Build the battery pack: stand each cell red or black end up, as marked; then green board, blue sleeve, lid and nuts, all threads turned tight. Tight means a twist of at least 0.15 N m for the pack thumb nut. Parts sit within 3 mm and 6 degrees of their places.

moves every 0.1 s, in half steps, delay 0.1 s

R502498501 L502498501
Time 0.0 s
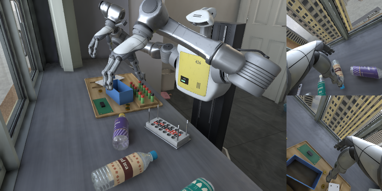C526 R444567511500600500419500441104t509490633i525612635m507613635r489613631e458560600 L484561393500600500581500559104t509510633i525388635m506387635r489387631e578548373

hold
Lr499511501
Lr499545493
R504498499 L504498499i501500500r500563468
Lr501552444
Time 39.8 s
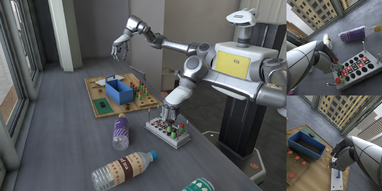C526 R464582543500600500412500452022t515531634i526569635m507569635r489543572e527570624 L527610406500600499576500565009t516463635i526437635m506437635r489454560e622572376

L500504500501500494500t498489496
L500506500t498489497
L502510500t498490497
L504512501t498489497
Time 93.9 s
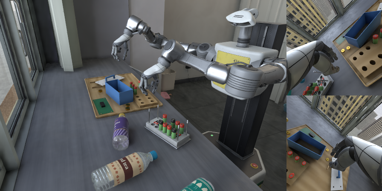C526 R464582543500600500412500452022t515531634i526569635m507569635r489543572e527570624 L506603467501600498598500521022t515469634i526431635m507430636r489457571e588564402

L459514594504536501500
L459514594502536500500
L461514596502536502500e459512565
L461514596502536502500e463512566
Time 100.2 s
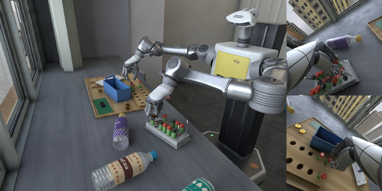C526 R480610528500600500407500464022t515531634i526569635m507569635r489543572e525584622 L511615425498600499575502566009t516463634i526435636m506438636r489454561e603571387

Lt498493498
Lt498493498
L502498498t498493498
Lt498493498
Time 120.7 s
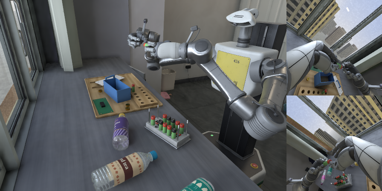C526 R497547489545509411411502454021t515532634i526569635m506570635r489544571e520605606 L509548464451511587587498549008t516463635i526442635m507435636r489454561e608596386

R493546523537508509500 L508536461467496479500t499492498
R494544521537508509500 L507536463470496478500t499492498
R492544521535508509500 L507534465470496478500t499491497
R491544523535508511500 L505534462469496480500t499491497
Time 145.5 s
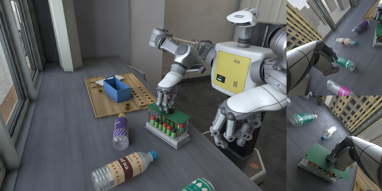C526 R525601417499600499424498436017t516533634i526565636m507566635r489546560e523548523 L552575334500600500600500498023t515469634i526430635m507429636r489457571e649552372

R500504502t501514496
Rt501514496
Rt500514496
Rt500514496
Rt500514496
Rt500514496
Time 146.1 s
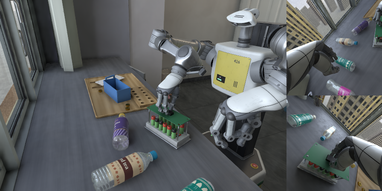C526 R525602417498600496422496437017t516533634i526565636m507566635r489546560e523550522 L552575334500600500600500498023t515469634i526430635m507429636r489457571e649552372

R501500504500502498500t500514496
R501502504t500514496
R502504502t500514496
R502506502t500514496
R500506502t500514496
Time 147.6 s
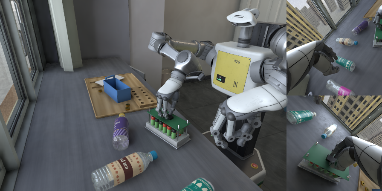C526 R525608417499600497422497438017t516533634i526565636m507566635r489546560e522553522 L552575334500600500600500498023t515469634i526430635m507429636r489457571e649552372

R502510502t500514496
Rt500514496
Rt500514496
Rt500514496
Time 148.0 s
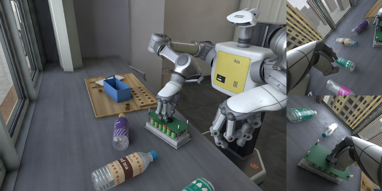C526 R525611417499600497422497438017t516533634i526565636m507566635r489546560e521555522 L552575334500600500600500498023t515469634i526430635m507429636r489457571e649552372

Rt500513496i499493497
R500498502t500506499i500497499m500497499
Rt500499500i500500501m500501500
Ri500501500
R502498502m500501500
Rt500500499i500501500m500501500
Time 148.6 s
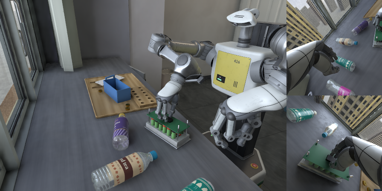C526 R525611417499600497422497438020t515531634i526566636m507567635r489546560e521555522 L552575334500600500600500498023t515469634i526430635m507429636r489457571e649552372

Rt500499500i499502500m500502500
Rt499495500i499505500m500505500r500499501
Rt499492500i499510499m500508500r500498505
Rt498490500i500512499m500510500r500497507
Rt498490500i500512500m500511500r500498507
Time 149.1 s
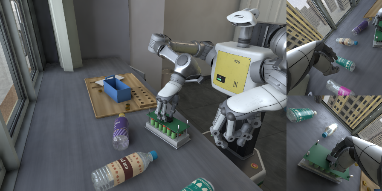C526 R525611417499600497422497438030t515526634i525572636m507573635r489545562e521555522 L552575334500600500600500498023t515469634i526430635m507429636r489457571e649552372

Rt498490500i500511500m500511500r500500506
Rt498489500i500510500m500511500
Rt498489500i500510500m500511500r500500502
Rt498489500i500510500m500511500r500500501
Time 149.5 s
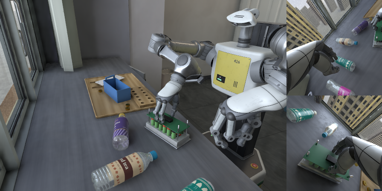C526 R525611417499600497422497438057t512513634i525587636m507587636r489544570e521555522 L552575334500600500600500498023t515469634i526430635m507429636r489457571e649552372

Rt498489500i500511500m500511500
Rt498489500i500511500m500511500
Rt498490500i500511500m500510500
Rt499491499i500510500m500510500
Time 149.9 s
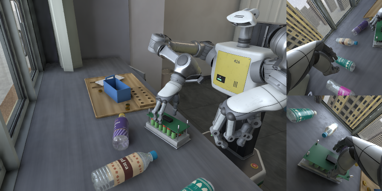C526 R525611417499600497422497438086t510499634i526601636m507601636r489544571e521555522 L552575334500600500600500498023t515469634i526430635m507429636r489457571e649552372

hold
Rt500498499
R502496502i500501500
R502494502
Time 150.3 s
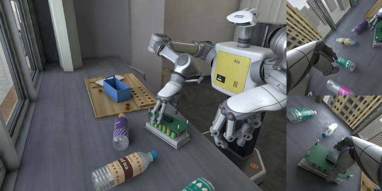C526 R525611417499600497422497438103t509490633i526610636m507611636r489544571e521555522 L552575334500600500600500498023t515469634i526430635m507429636r489457571e649552372

R499482506
R496466509e503478505
R482464529
R462476558
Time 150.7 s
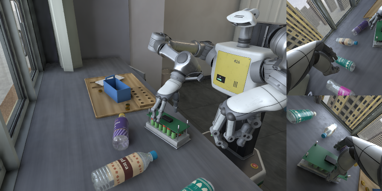C526 R524608417499600497422497438104t509490633i526611635m507611636r489544571e522553523 L552575334500600500600500498023t515469634i526430635m507429636r489457571e649552372

R447488581500502500500
R440494588e469498584
R439496590502504498500e475494585
R439496590
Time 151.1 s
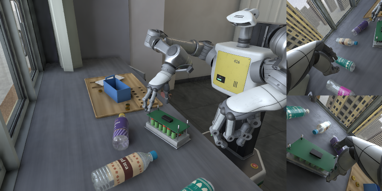C526 R513604434498600496421496439104t509490633i526612635m507611636r489544571e514550543 L552575334500600500600500498023t515469634i526430635m507429636r489457571e649552372

R439494590
R439494590502502500500
R439496590502504498500e492500582
R440496588e496500581
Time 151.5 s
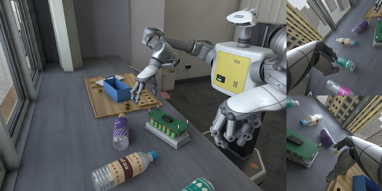C526 R501604451498600497420497440104t509490633i526612635m507611636r489544571e512551558 L552575334500600500600500498023t515469634i526430635m507429636r489457571e649552372

R439494590e500502582
R439494590500504500500e505502580
R439496590e508500573
R439496590502504500500
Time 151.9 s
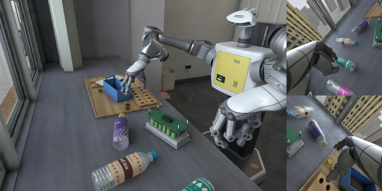C526 R486603472499600498418498442104t509490633i526612635m507611636r489544571e512550581 L552575334500600500600500498023t515469634i526430635m507429636r489457571e649552372

R439494590
R441494590502502498500
R439496590502504498500
R439496590e518500554
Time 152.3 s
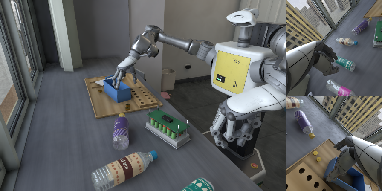C526 R475602489500600499418499443104t509490633i526612635m507611636r489544571e515551593 L552575334500600500600500498023t515469634i526430635m507429636r489457571e649552372

R443496584500502500500e519498549
R450496576500502500500
R462502558
R477510534
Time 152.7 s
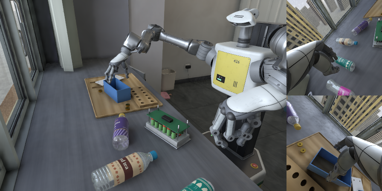C526 R461602508500600499417500445104t509490633i526612635m507611636r489544571e520551606 L552575334500600500600500498023t515469634i526430635m507429636r489457571e649552372

R490514518502502500500
hold
R502500500
hold
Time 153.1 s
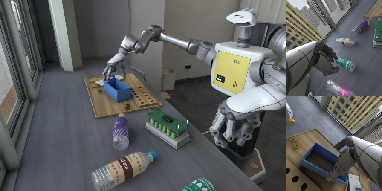C526 R459604511500600500416500446104t509490633i526612635m507611636r489544571e520552606 L552575334500600500600500498023t515469634i526430635m507429636r489457571e649552372

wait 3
R502498500
hold
hold
R502500500
R502514500
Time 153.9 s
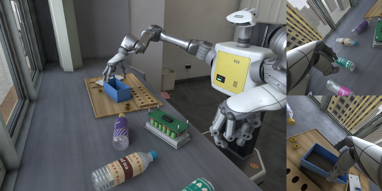C526 R459604511500600500416500446104t509490633i526612635m507611636r489544571e520552606 L552575334500600500600500498023t515469634i526430635m507429636r489457571e649552372

R502528502
R500536502
R502536502498498500500
R502532502
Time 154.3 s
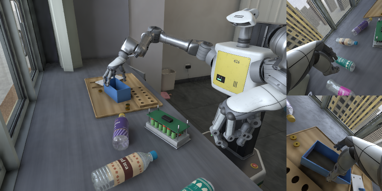C526 R459610511500600500416500445104t509490633i526612635m507611636r489544571e519554606 L552575334500600500600500498023t515469634i526430635m507429636r489457571e649552372

R502524502
R502514502
hold
hold
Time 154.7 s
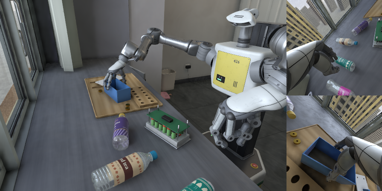C526 R459615511500600499417500445104t509490633i526612635m507611636r489544571e519557607 L552575334500600500600500498023t515469634i526430635m507429636r489457571e649552372

hold
Rt501506501i500496500m500497500
Rt501508501i500495500m500496500
Ri500495500m500496500
Rt501505500i500495500m500496500
Rt501504500i500495500m500496500
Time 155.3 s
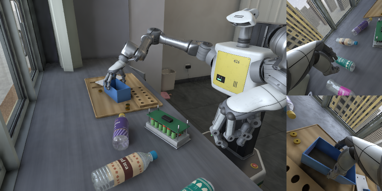C526 R459615511500600499417500445092t510498634i526606635m507607636r489544571e519557607 L552575334500600500600500498023t515469634i526430635m507429636r489457571e649552372

Rt501505500i500495500m500496500
Rt500501500i500499500m500496500
Rm500496500
Rm500496500
Rt500509501i500495501m500498500
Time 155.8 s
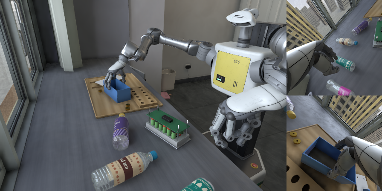C526 R459615511500600499417500445086t510500634i526602635m507601636r489544571e519557607 L552575334500600500600500498023t515469634i526430635m507429636r489457571e649552372

Rt501518501i499492501m500495500r500500497
Rt501524500i499489501m500491500
R502486500t501523500r500500497
R502466500t501521500r500500497
R505440497t501521499m499490499r500500497e502472490
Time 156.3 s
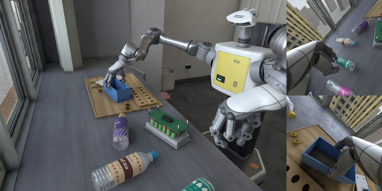C526 R459614511500600499417500445082t511503634i526601636m507601636r489544568e519557607 L552575334500600500600500498023t515469634i526430635m507429636r489457571e649552372

R510414490t501521499r500500497e503460484
R524414470t500521499r500501497
R542434443500498500500t500521500r500501497
R554458423t500521500i500489501r500501497
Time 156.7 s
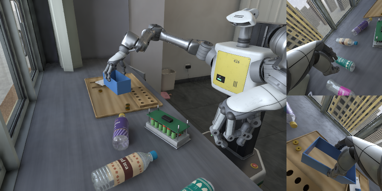C526 R462599508500600499417500445082t511503634i525601636m507601635r489544564e520550605 L552575334500600500600500498023t515469634i526430635m507429636r489457571e649552372

R562474414500496500500t500521500
R565482411500496500500t500521500r500501498e483484431
R564482411500496500500t500522500
R566484413500496500500t500522500r500501499
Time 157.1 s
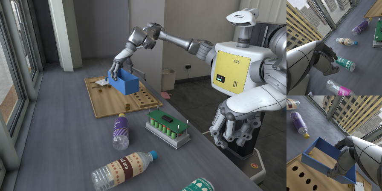C526 R474593490500600499418500443082t511502634i526601636m507601635r489545561e516546593 L552575334500600500600500498023t515469634i526430635m507429636r489457571e649552372

R564484413500496500500t500522500
R564484413500496500500t500521500m500491500e492486417
R564484413500496500500t500521500e497484414
R564484415498496500500t500521500e501486414
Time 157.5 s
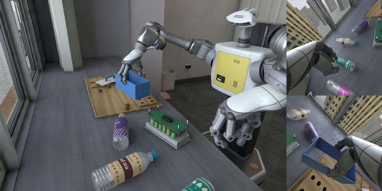C526 R487590470500600500419500441082t511502634i526601636m507601635r489546560e514543576 L552575334500600500600500498023t515469634i526430635m507429636r489457571e649552372

R564486415498496500500t500521500
R564484413500496500500t500521500
R564484413500496500500t500521500
R564484413498496502500t500521500e520488408
